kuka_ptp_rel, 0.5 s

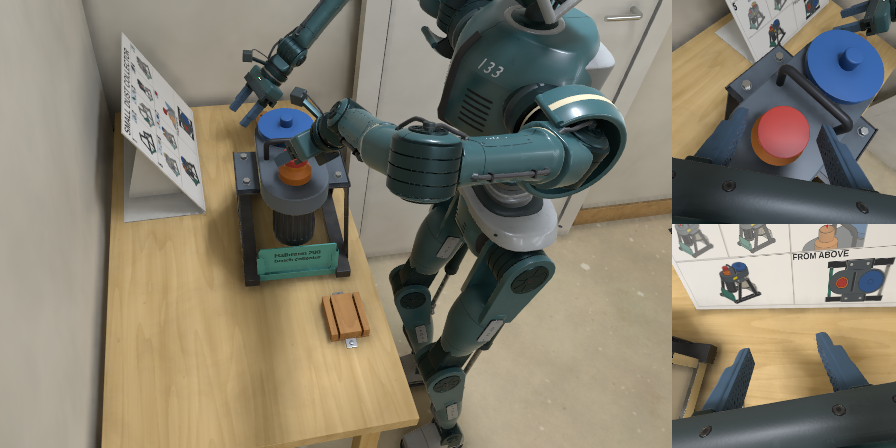R joints 90 75 -137 89 58 1 -147, 491 -457 127, 68 18 -72, 25 -97 0, 63. L joints 109 21 -118 118 -121 32 58, 418 -66 310, 33 -57 -75, -87 -50 0, 71. Torso joints 493. Base. Camera 598 860 1084, -20 -67 -72, -97 22 6

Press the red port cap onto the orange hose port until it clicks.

R: PTP_REL {A1 -0.80, A2 -0.02, A3 0.76, A4 -0.17, A5 0.02, A6 0.00, A7 -0.16}
L: PTP_REL {A1 7.14, A2 5.54, A3 -2.04, A4 4.87, A5 7.01, A6 -2.15, A7 -4.64}
SET_torso({t1 1.2})
